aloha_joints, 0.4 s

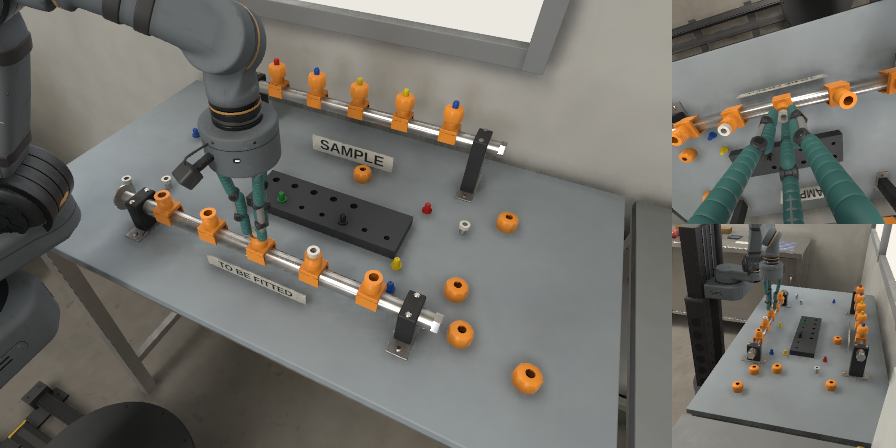R joints 11 50 11 105 -21 76 -110, 370 -303 113, 1 1 -100, -47 88 0, 18. Torso joints 676. Base. Camera -5 -618 600, 64 30 -71, 43 -90 1
[0.192, 0.868, 0.197, 1.824, -0.363, 1.326, -1.924, 0.14, 0.676, 0.000, 0.000, 0.000]

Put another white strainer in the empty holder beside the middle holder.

[0.192, 0.869, 0.198, 1.825, -0.363, 1.325, -1.923, 0.24, 0.676, 0.000, 0.000, 0.000]
